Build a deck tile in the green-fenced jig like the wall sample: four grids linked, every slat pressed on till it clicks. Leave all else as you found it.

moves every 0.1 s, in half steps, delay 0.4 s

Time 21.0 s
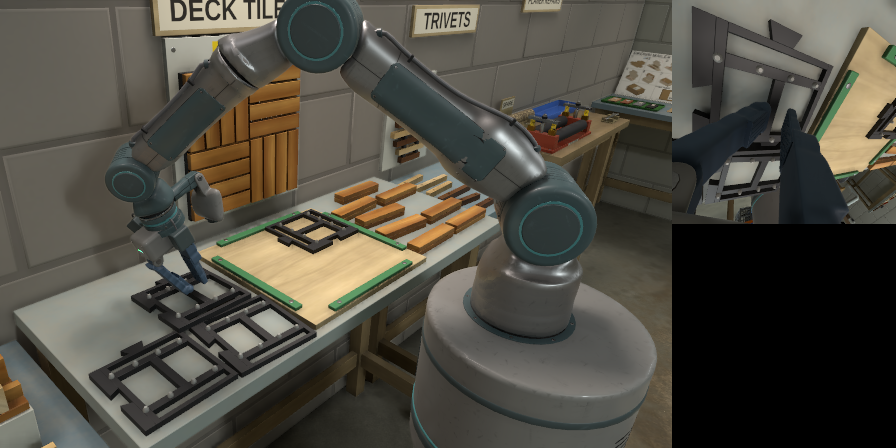C526 R443637466529593523561464571019e498517439

R503504500
hold
R503498500
R501498501500500500496
hold
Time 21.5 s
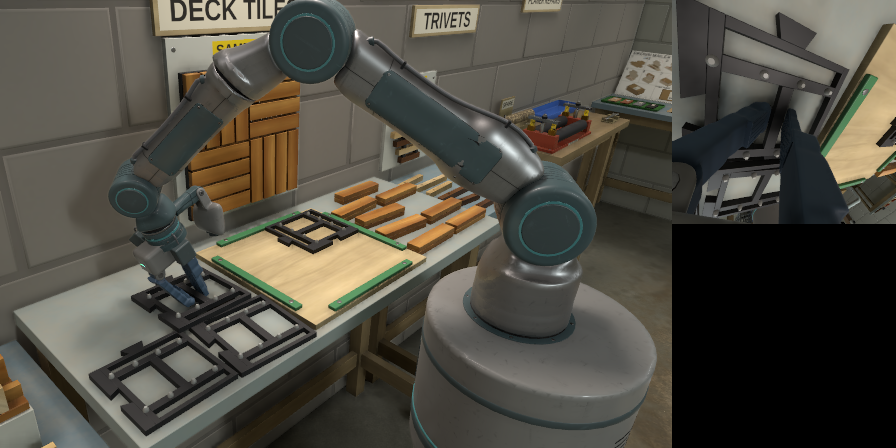C526 R443643466529593523561464571019e495521439

hold
hold
R503496500500500500493
hold
hold
hold
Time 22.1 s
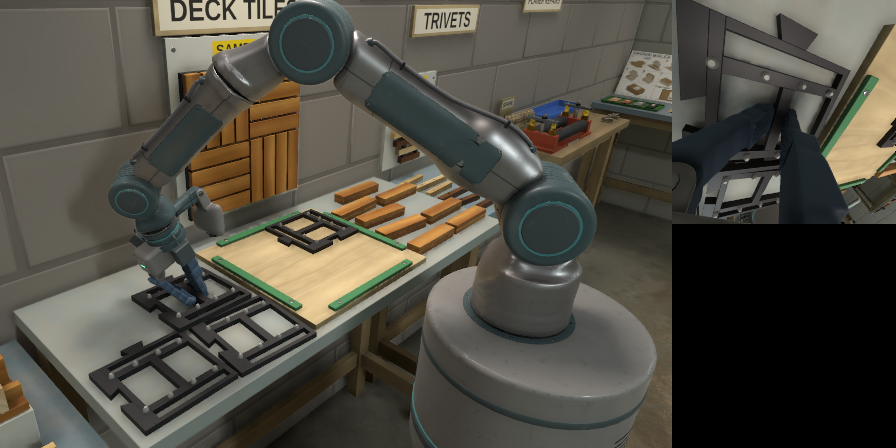C526 R443643466529593523561464571015e495521439

hold
R503498500
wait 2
R503480500
R506462500
R521446510
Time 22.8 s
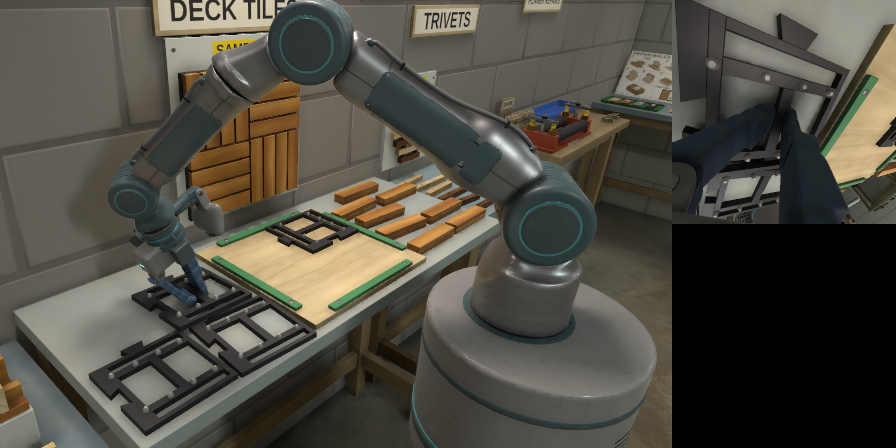C526 R443643466529593523560463571013e495521439

R541444522
R563452537501500501500
R582464546
R592474550
R594480552503500500500
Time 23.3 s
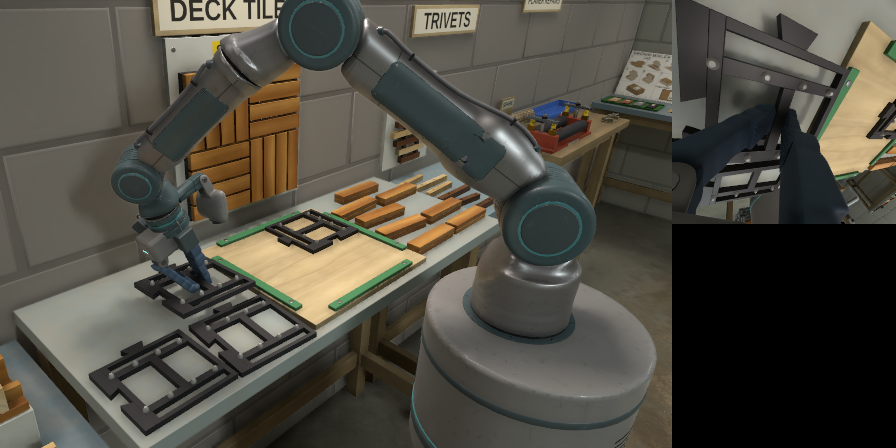C526 R446635468529593523561464571013e498516439

R595486550
R595488550503500500500
R595490553
R595494553503500500500
R595496553
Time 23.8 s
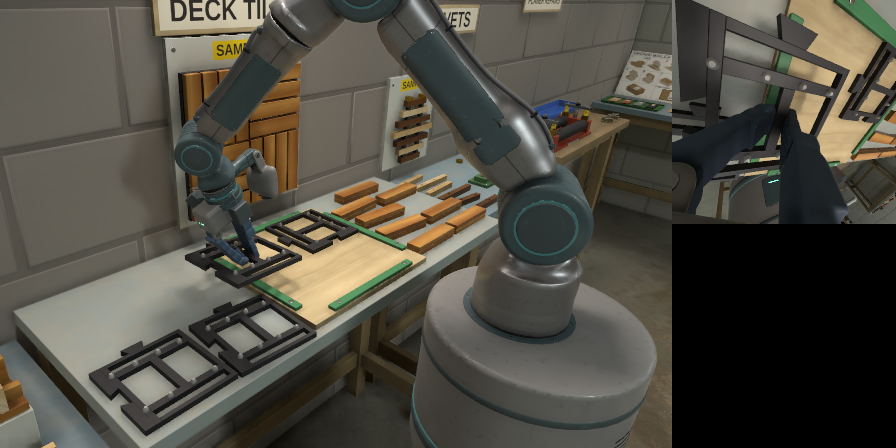C526 R468628480527593525561464570013e513501445

R594498552503500500500
R594500552
R594504552503500500500
R594508552504500502500
R591512549
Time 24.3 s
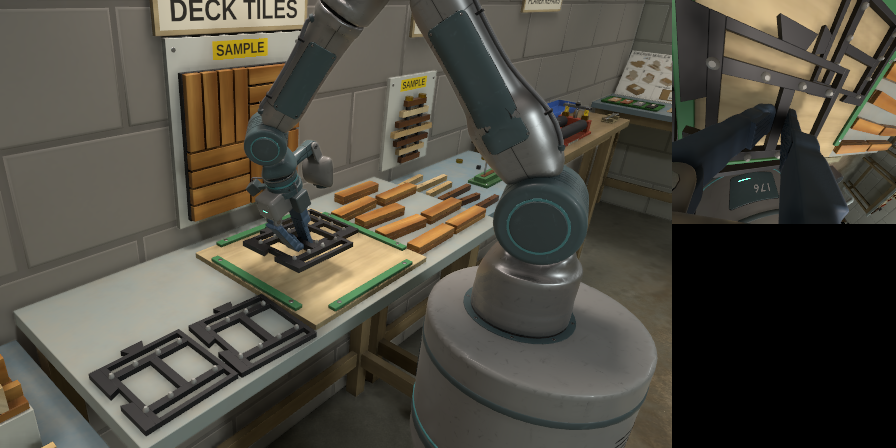C526 R494627495527593526561463570013e527492451

R581518544
R567524535
R542530524503500500500
R518532510
R506520500
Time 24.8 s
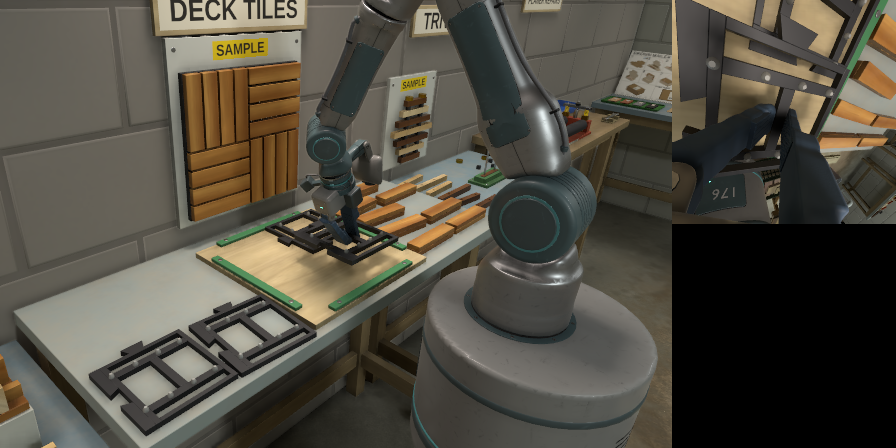C526 R519630508525593528562462569013e538488459

R501504499
hold
hold
hold
hold
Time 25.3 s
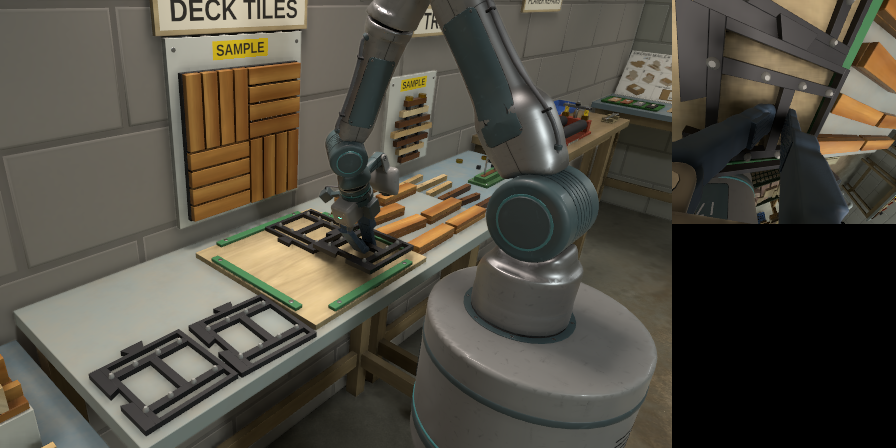C526 R527637513526592529562461569013e538491466

R500498497
hold
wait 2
R501502501
R503506503501502499500
R504504502
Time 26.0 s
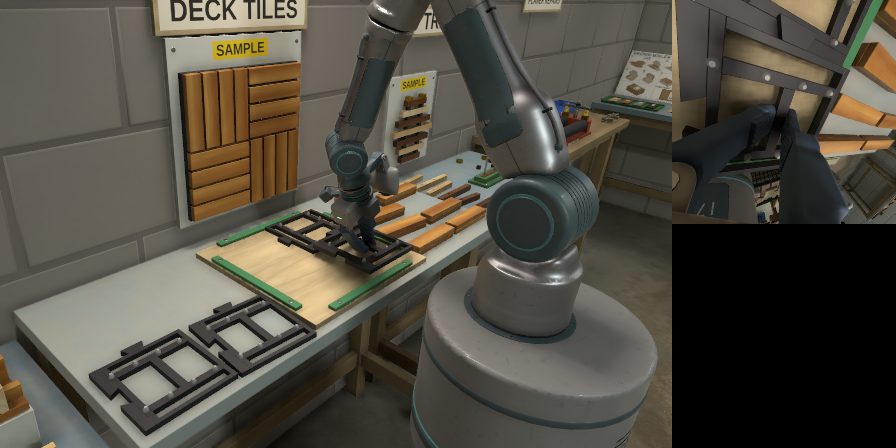C526 R526637513526592529562462569013e538491466

R503500500501500501500
hold
hold
R501498499
R501500499
R503502497
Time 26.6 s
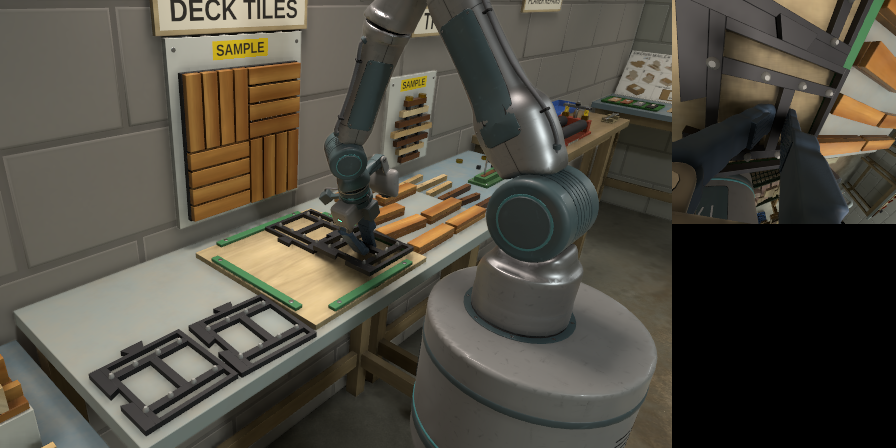C526 R527638513526592529562461568013e537492468

R501504499
hold
R500500500
R500500497
R501500496
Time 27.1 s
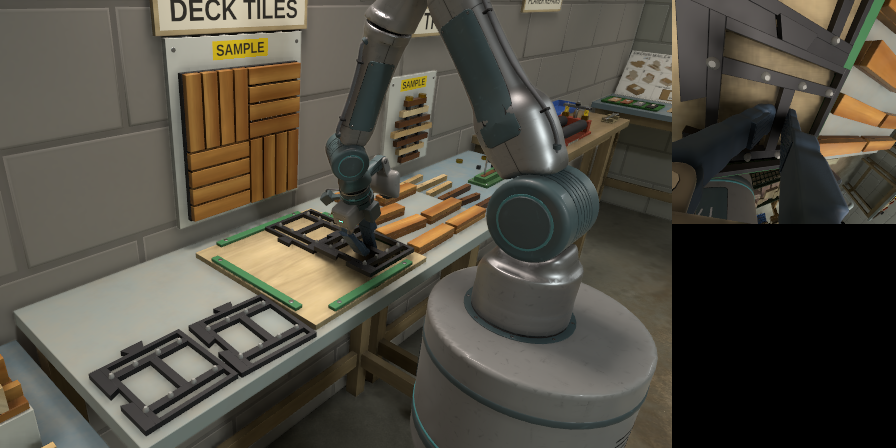C526 R527639513526592529562461568013e537493468

hold
R501500499
R503500500
hold
R501500499
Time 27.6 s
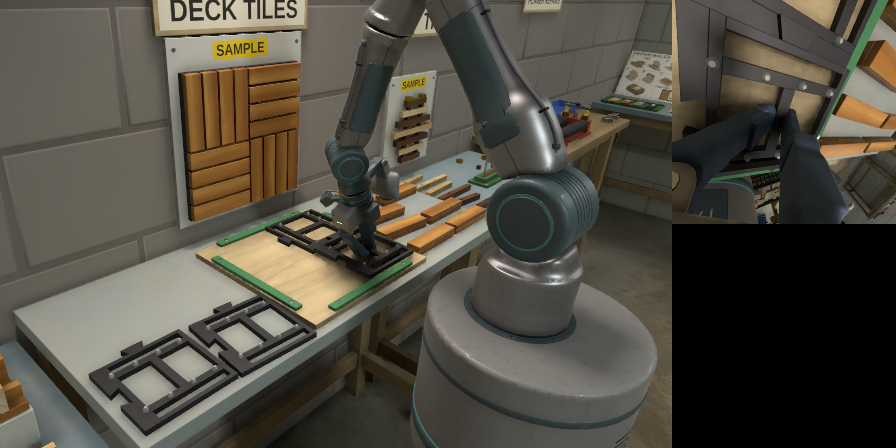C526 R527640513526592529562461568013e537493468

R500502497
R500504497
R501504499
R501504499
R501504499
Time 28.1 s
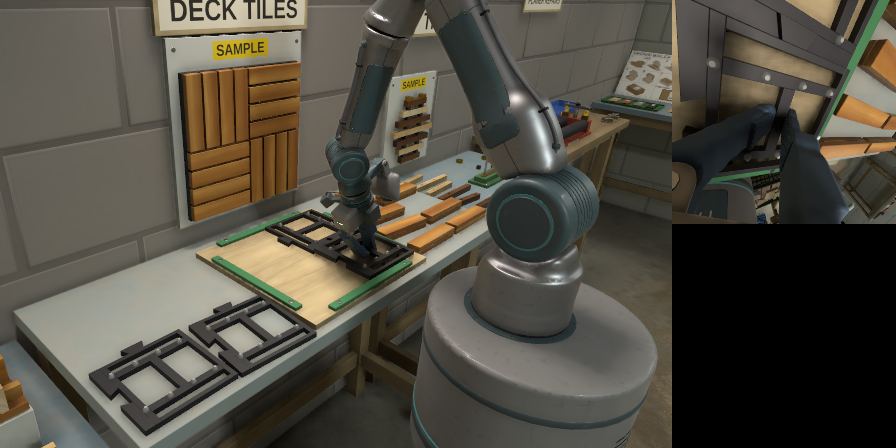C526 R527641513526592529562461568013e536493469

hold
hold
R501504499501500499510
hold
R501502499501500499506
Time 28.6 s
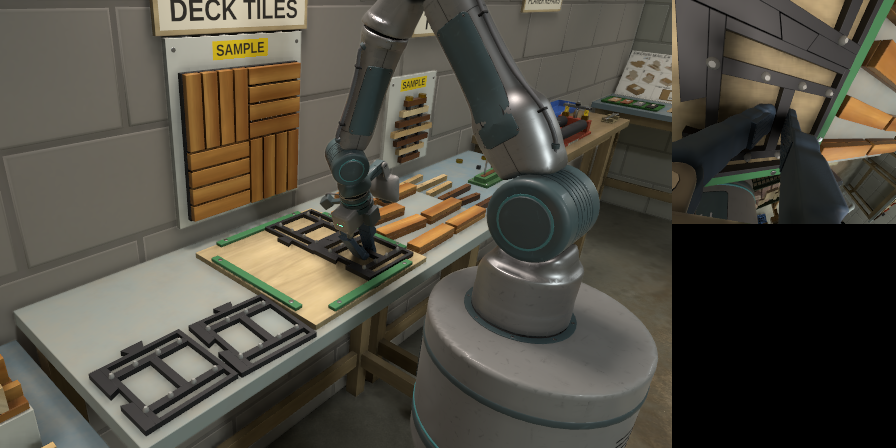C526 R527641513525592529562462568013e536494469

R500498497
R497488494
R497466494
R492448483
R474446459
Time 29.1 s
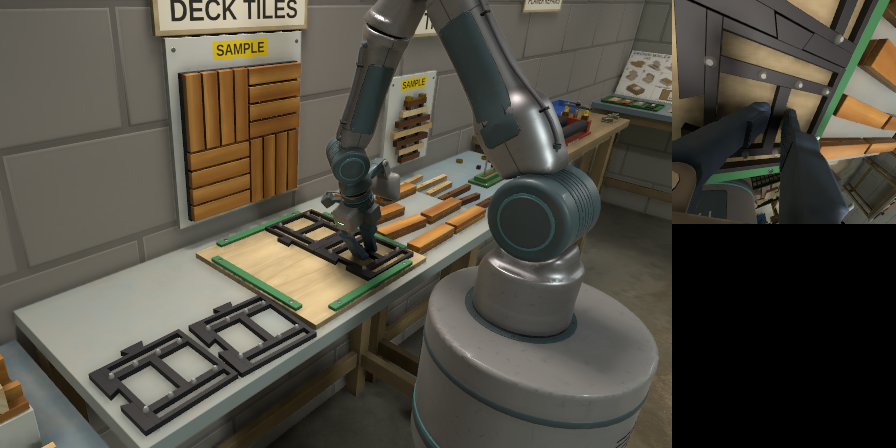C526 R528641514526592529562461568020e536494469

R456456437500502500500
R445468426
R443478422500504500500
R443486419
R441490418499502501500
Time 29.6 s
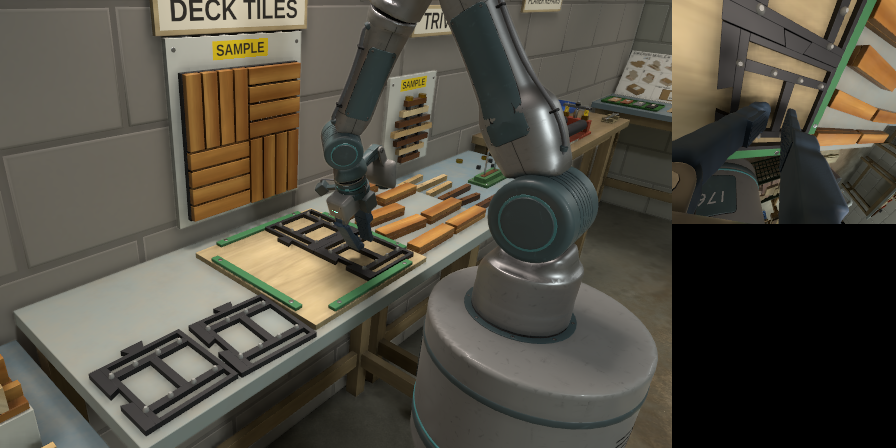C526 R523631508526592530562461568019e540488461

R442494417497502500500
R442496417497504500500
R441498417
R442502419499502501500
R442504419497502503500
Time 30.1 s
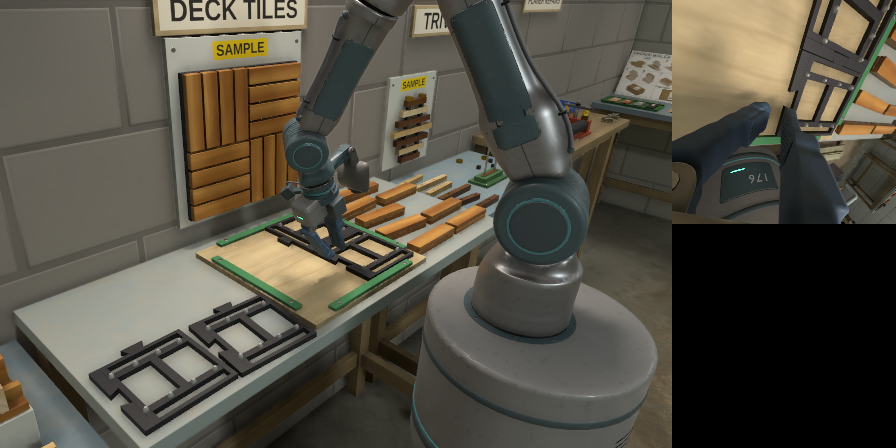C526 R507626486526592529564461566019e536486448

R442508419497504503500
R441510420
R444516423
R449520428497502500500
R460524444
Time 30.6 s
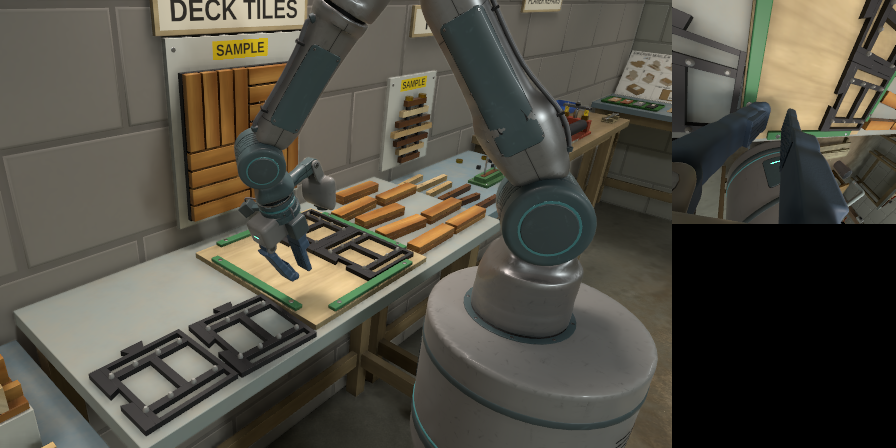C526 R490626464527592528565461565019e527489437

R473528462499502501500
R486522479
R497510492
hold
hold
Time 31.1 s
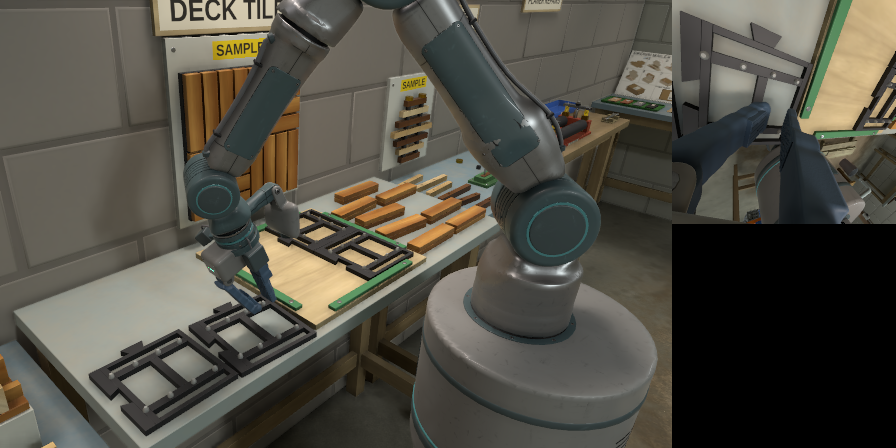C526 R476632445527592527566461564019e517496427

hold
hold
hold
R504496501
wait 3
R503514500
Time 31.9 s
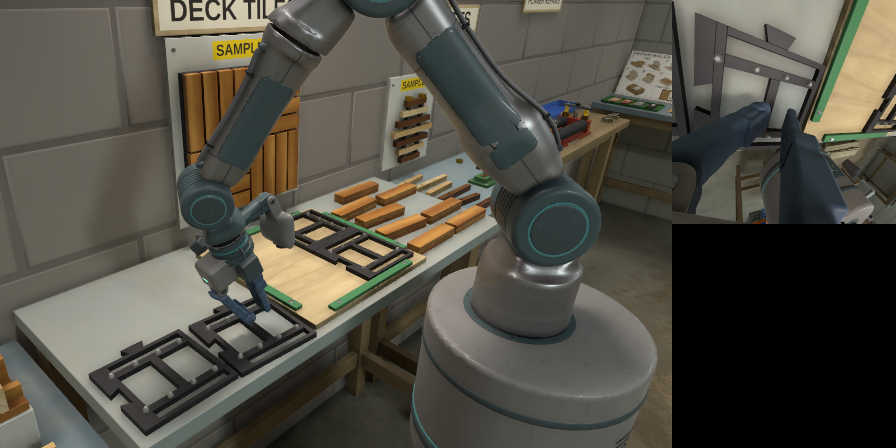C526 R475634444527593527567462564019e514498426

R501530499499500501500
R501536499
R503532500
R503524500
R503518500
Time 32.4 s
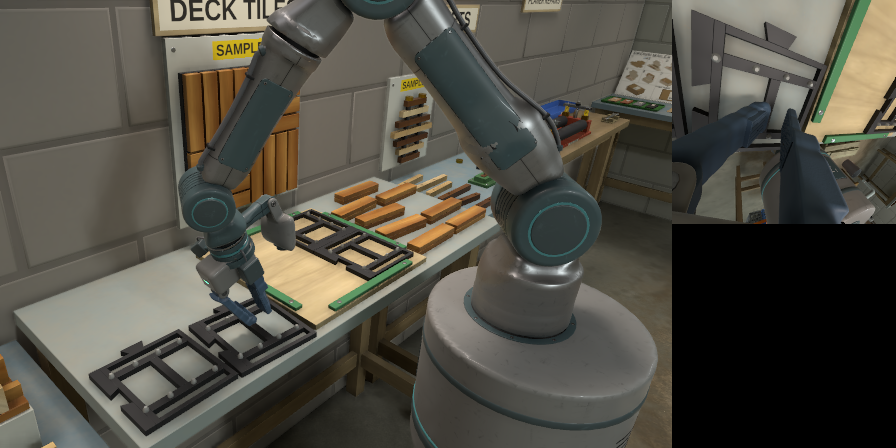C526 R475637444527593526567462564019e513499426

R503512500
R503508500
R504508501
R504508501501500499497
hold
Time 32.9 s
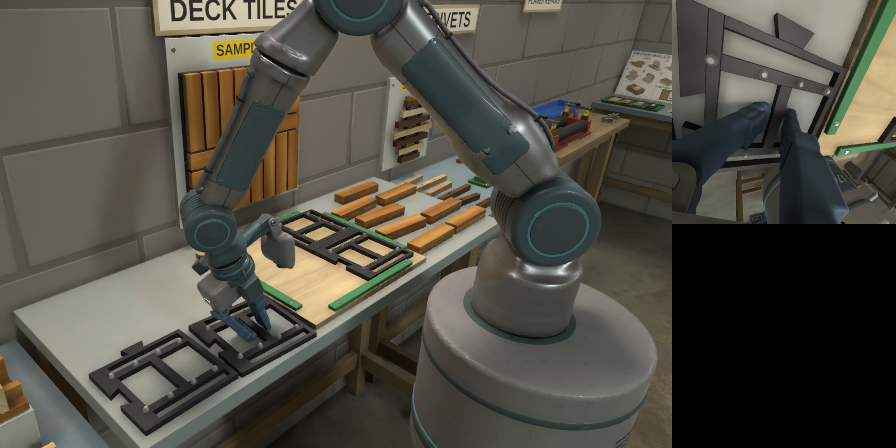C526 R475644443526593526567463564018e508504426

R504508501501500499491
R506504503
hold
hold
hold
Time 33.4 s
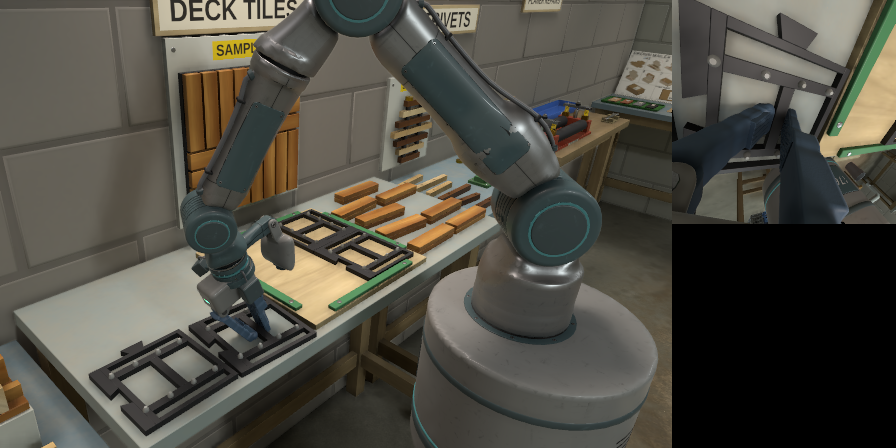C526 R475645443526593525567464565014e508504426

hold
R503486500
R500466497500502500500
R500442497500506500500
R506430503500512500500
R514442515500524500500
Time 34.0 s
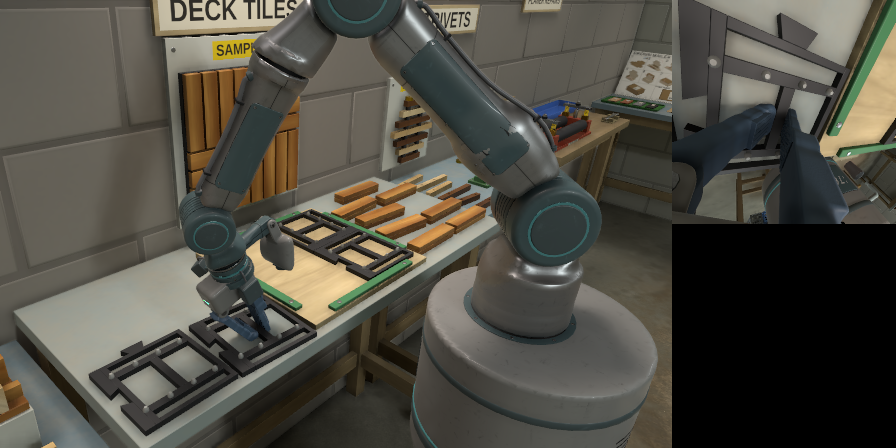C526 R475645443527593526567463564013e507504426

R522462526500534500500
R524476532500538500500
R525480532500538500500
R527484530500538500500
R526488529500538500500
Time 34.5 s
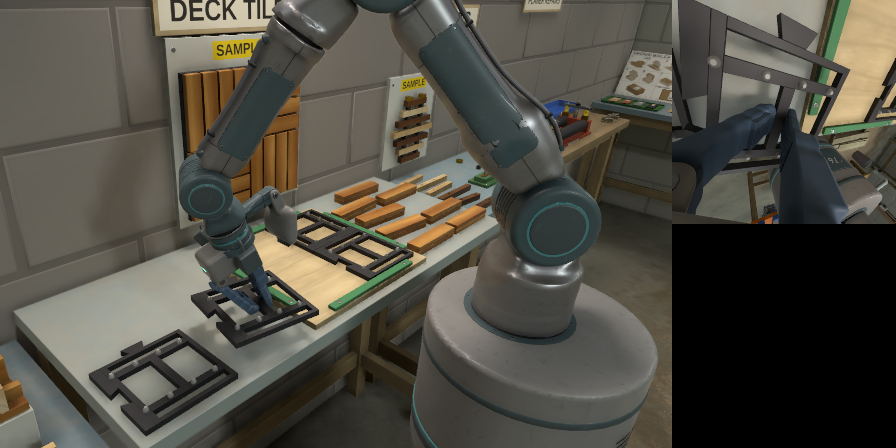C526 R476631445530593522575463555013e515497428

R525490530500538500500
R526492532501538498500
R526494532500538498500
R526496531500536500500
R527496529500536502500
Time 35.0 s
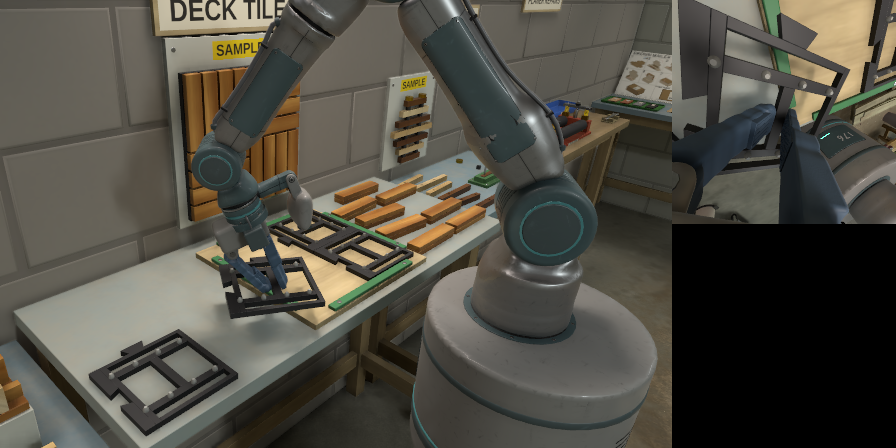C526 R483627453535593510590463524013e519494436

R527498529502538500500
R525500530502538500500
R525502530500538500500
R527502533500538500500
R527504531500538500500
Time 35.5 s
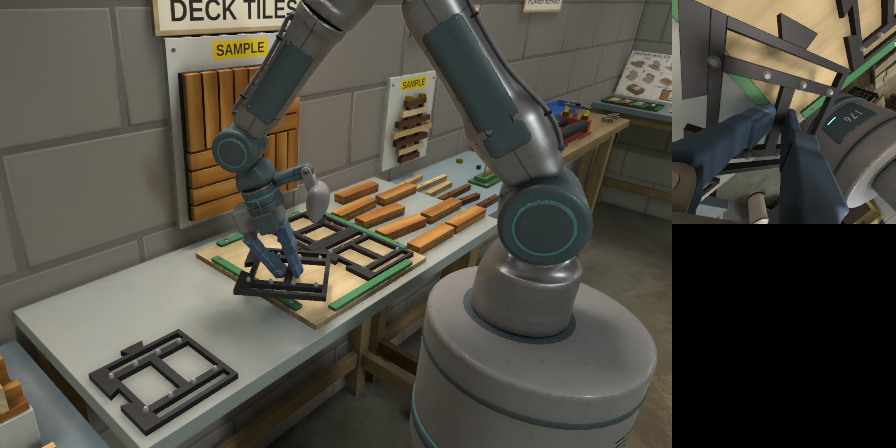C526 R489627462537593496593463491013e522494444

R526508531500536500500
R526512530500536500500
R522516526500534500500
R520522522501528502500
R514528514503518500500
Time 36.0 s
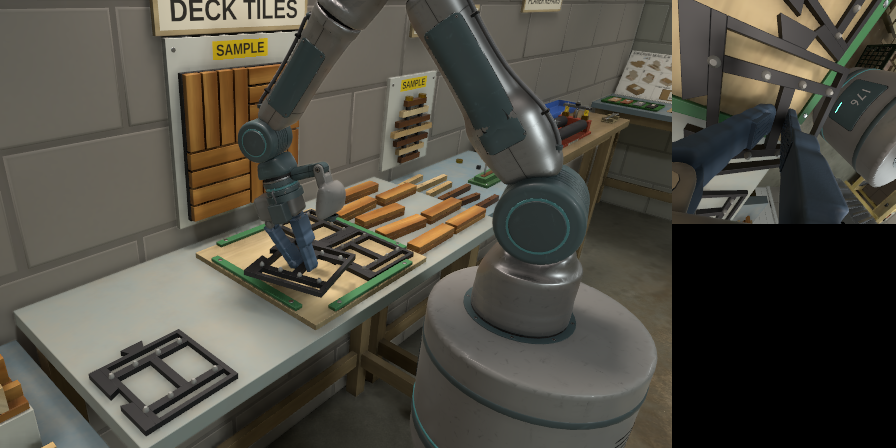C526 R496628470533593483583463458013e526494453

R509530508503510500500
R504520502500504500500
hold
hold
hold
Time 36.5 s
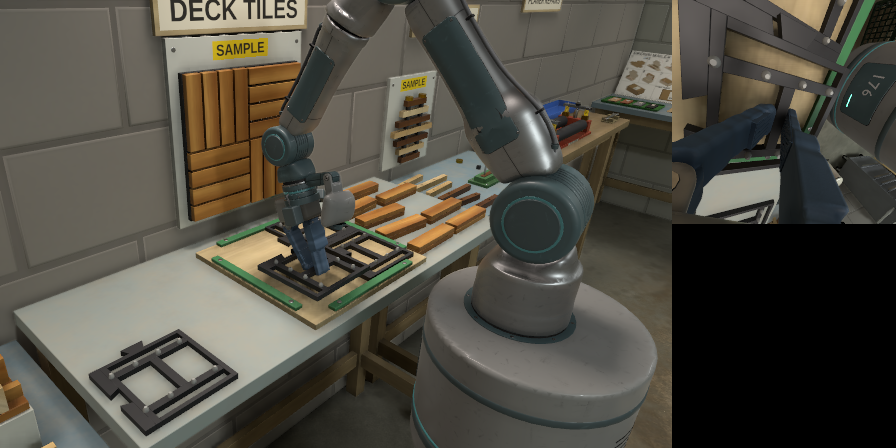C526 R501635476528593476570463439013e527496462

hold
R500502500
R501506501
R501506501
R503504500
R501502499
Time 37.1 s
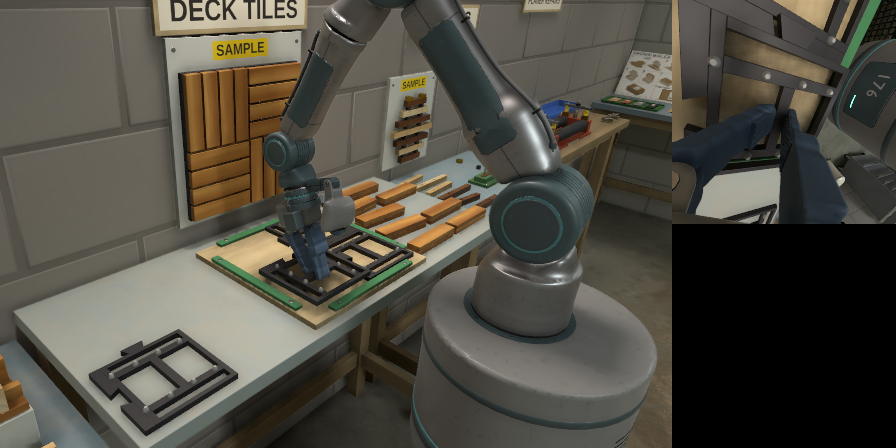C526 R501637477528593475569463438013e525498463

R501500499
hold
R500500500
hold
R501498499
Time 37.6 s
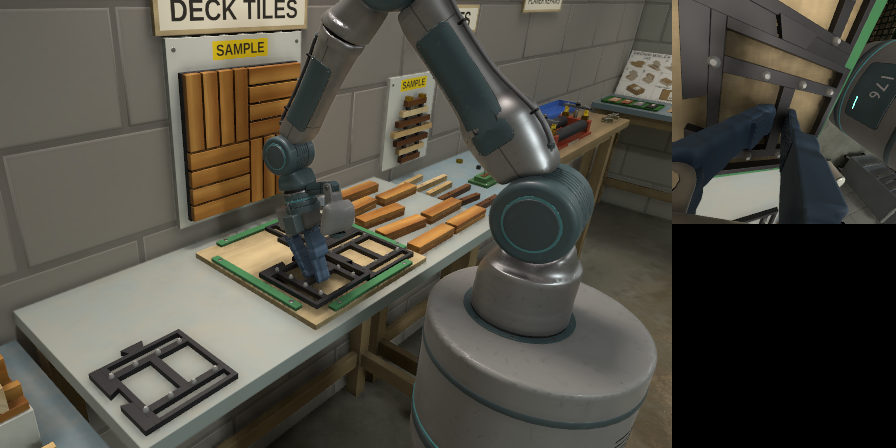C526 R501639477528593475569463438013e524499464

R504498499
R504500499
hold
R501502499
R500502500
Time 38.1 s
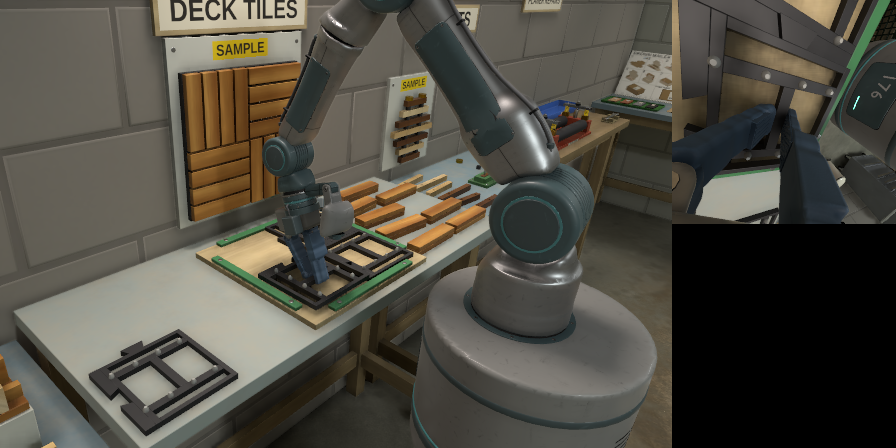C526 R501640477528593475569463438013e524499464

R500504500
R503504500
R503504500
hold
R501500499
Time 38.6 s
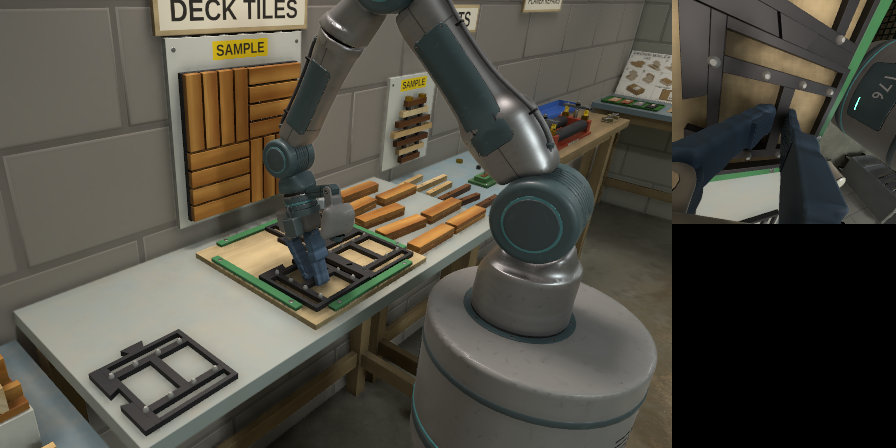C526 R501641477528593475569463438013e523500465

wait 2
R501500499500500500510
hold
R501498499500500500506
R501496499
R497486503
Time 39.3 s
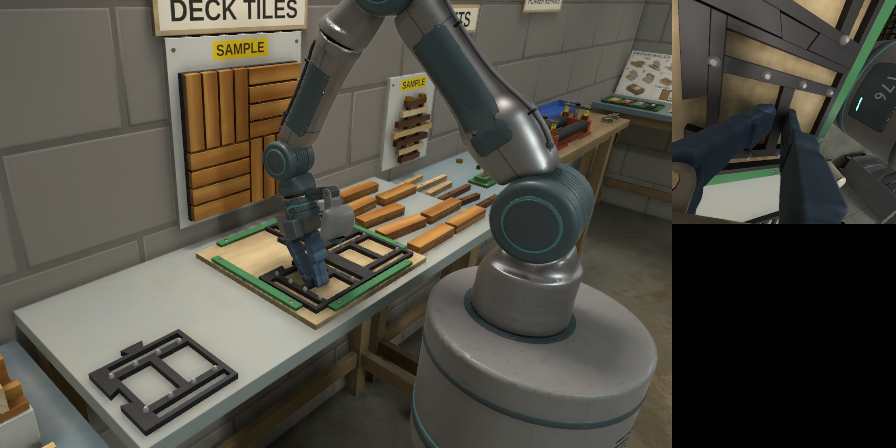C526 R501642477528593475569463438013e523500465

R496464501
R490450487500492500500
R477450467500478500500
R463460453500468500500
R455474449500464500500
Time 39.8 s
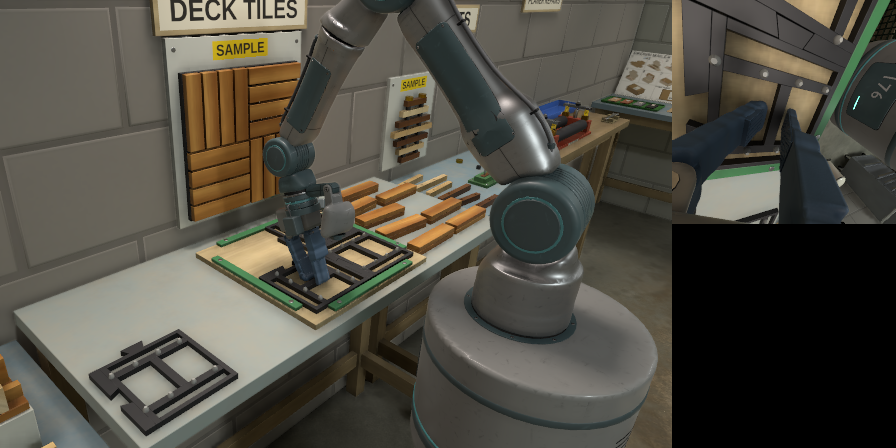C526 R501639477528593475569463438022e524499464

R456482448500464500500
R457486449500464500500
R458488450500464500500
R458490449498464501500
R459492449498464501500
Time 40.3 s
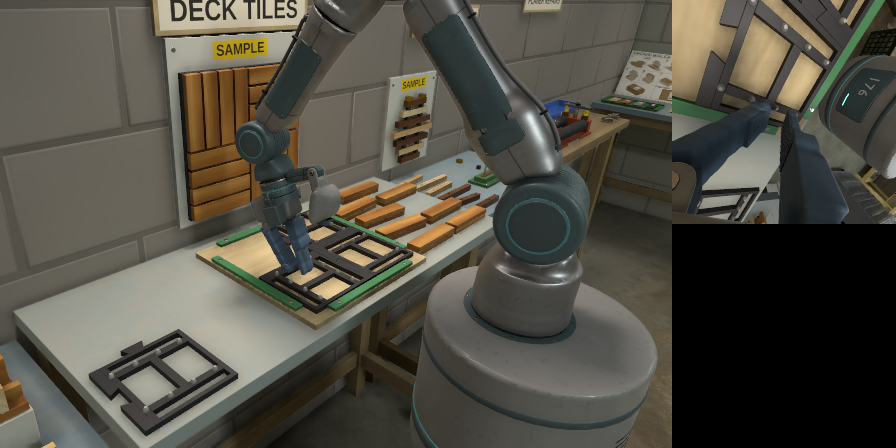C526 R492629467533593483582463457019e524495454

R459494449500464500500
R457496450500464502500
R457496449498464502500
R459496448498464500500
R456498450500464500500
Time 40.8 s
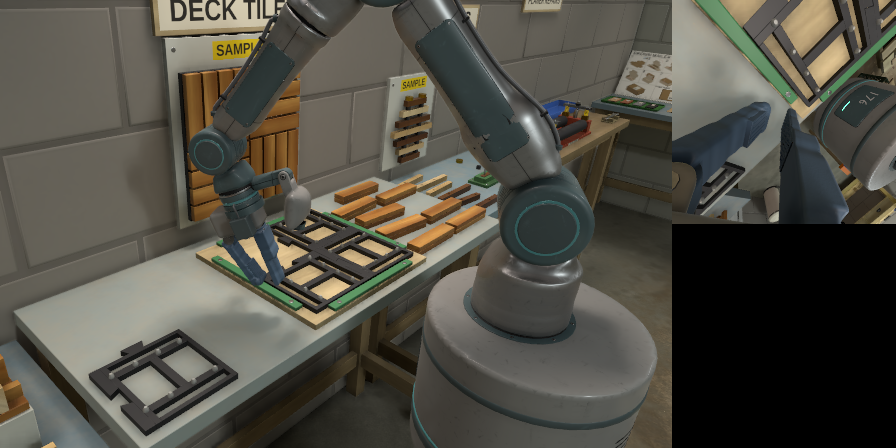C526 R479626453537593495592462487019e518496442

R456500448500464502500
R459502449500464502500
R458502450500464502500
R456504450500464500500
R458506448500464500500
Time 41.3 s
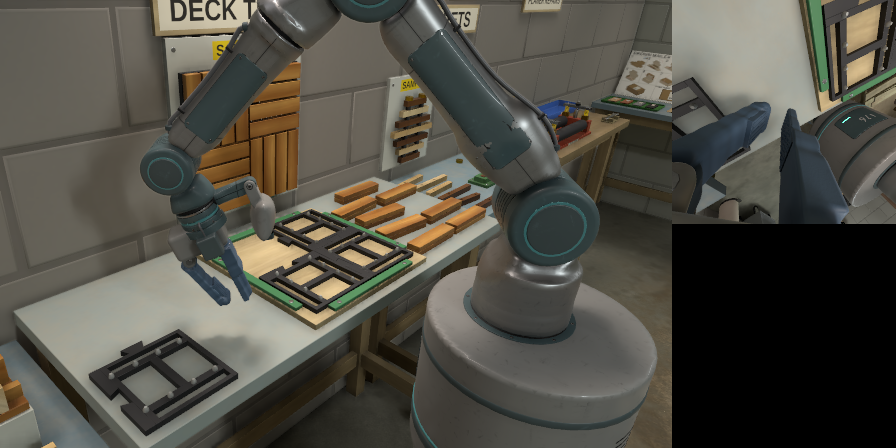C526 R467626439537593508591462520019e512500431

R460508449499464502500
R460512451499464502500
R461516454499466502500
R467520461499472502500
R478524474500480500500
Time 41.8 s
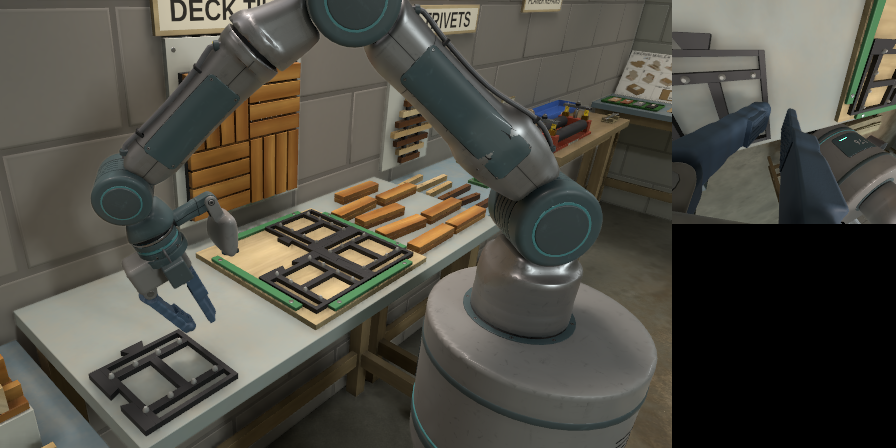C526 R454628424532593521578462549019e506506419

R490520485500488500500
R497508494
hold
R503496500
hold
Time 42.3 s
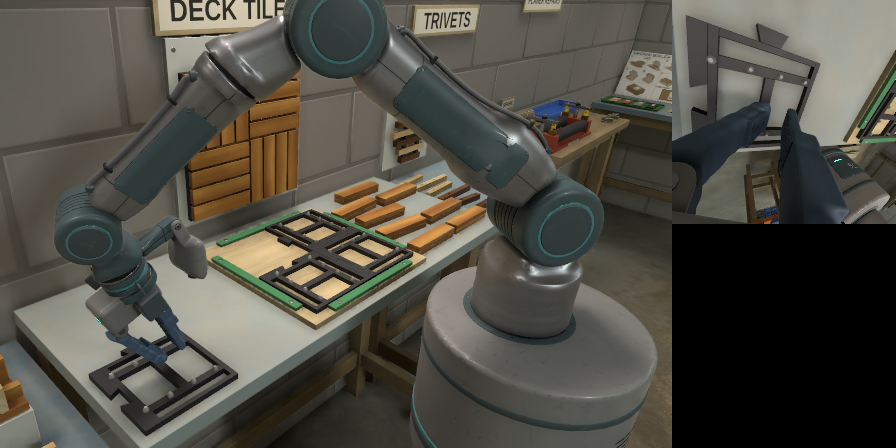C526 R445634414526592528563462568019e501513410

hold
R503514500499498501500
R504528499
R504534499
R503530500
R503524500
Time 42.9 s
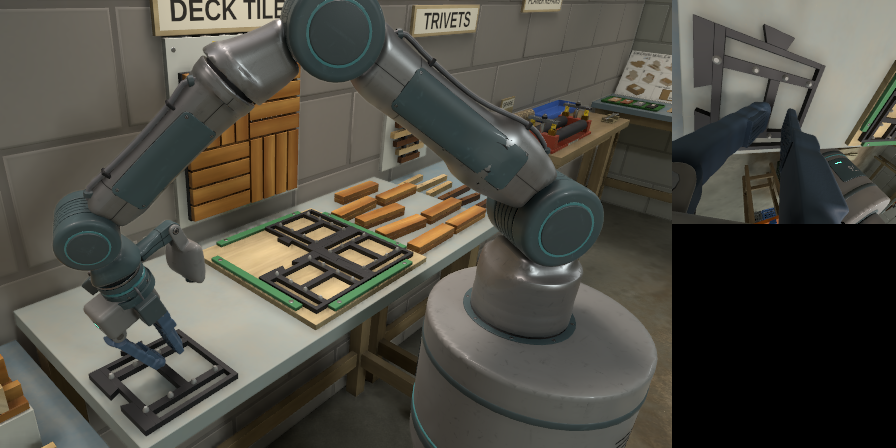C526 R445634414525593528562462569019e501514410

R503518500
R503512500
R503508500
R504508502
R504508502501500499497
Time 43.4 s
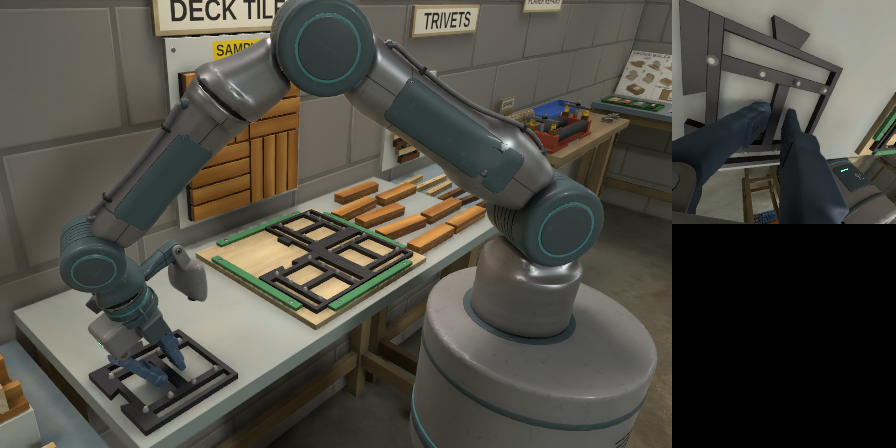C526 R445643414525593528562463569019e498519409

hold
R506508503501500499491
hold
hold
hold
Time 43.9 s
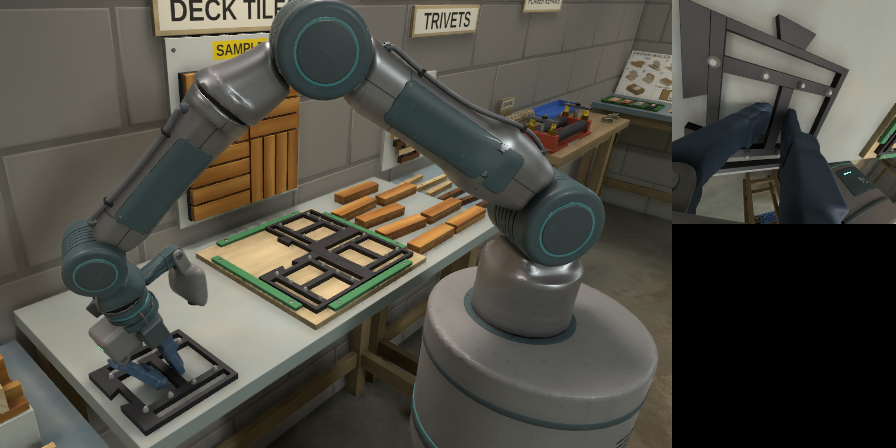C526 R445644413524593527562464570017e497519409

hold
hold
R506486503
R506468503
R504448507500506500500
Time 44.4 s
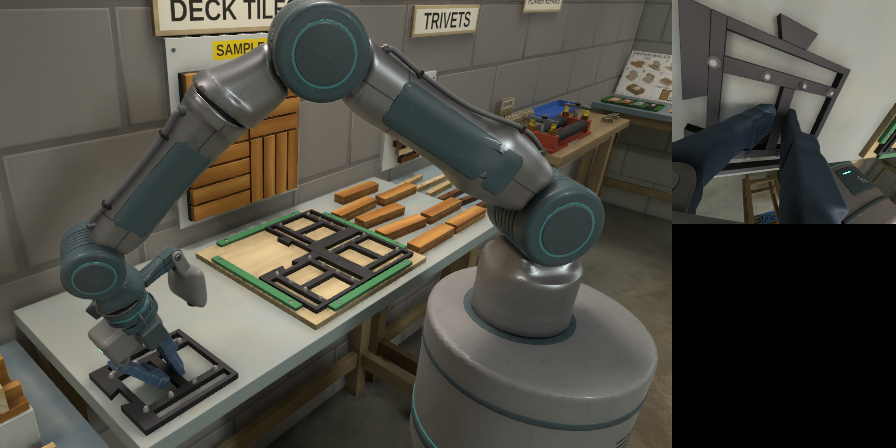C526 R445645413524593528562463569013e497520409

R505442514500516500500
R508454526500526500500
R510470534500532500500
R510480537500536500500
R510482537500538500500
R511484535500538500500
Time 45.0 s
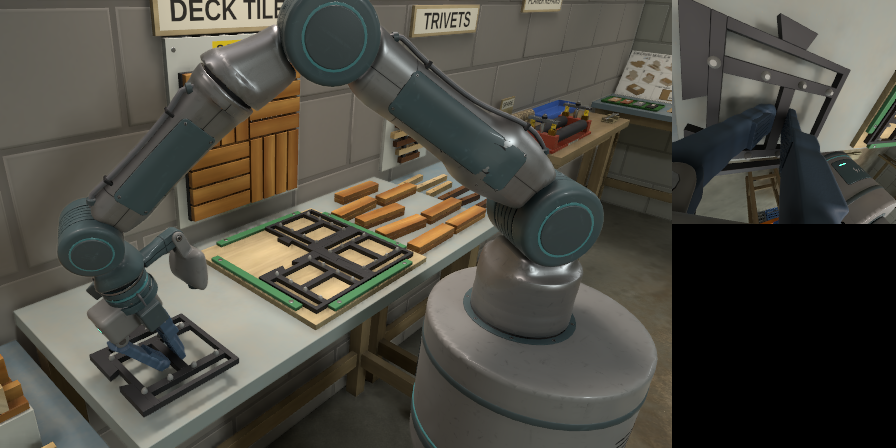C526 R445636415526593526566463566013e500515411

R511486535500536500500
R511488535500536500500
R510490538500536500500
R510492538500536500500
R511492537500536500500
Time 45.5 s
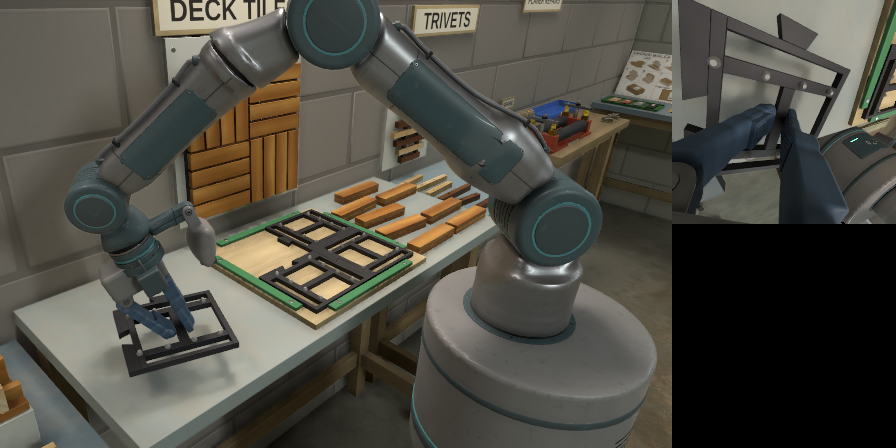C526 R447631425533593516584463540012e501512420

R511492536502536500500
R512492535502536500500
R510492536500536500500
R511492537500536500500
R511494537500536500500
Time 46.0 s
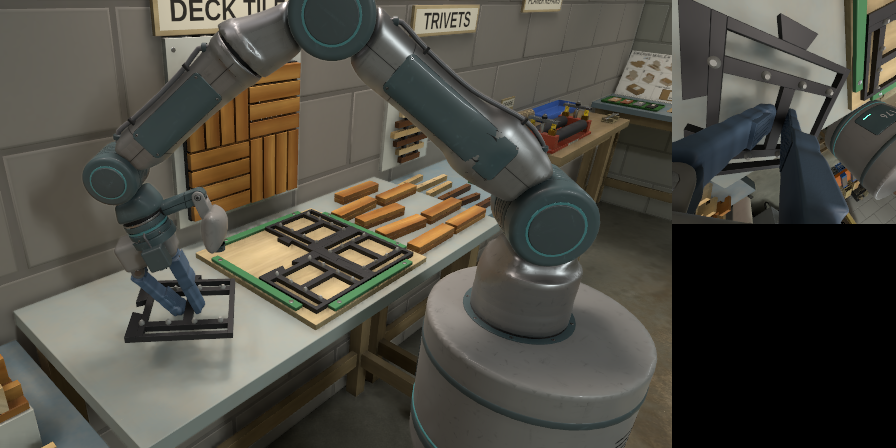C526 R450629435537593504592463510012e501511429

R512494536500536500500
R511494537500536500500
R509494537501536502500
R509496535501538502500
R510496536500538500500
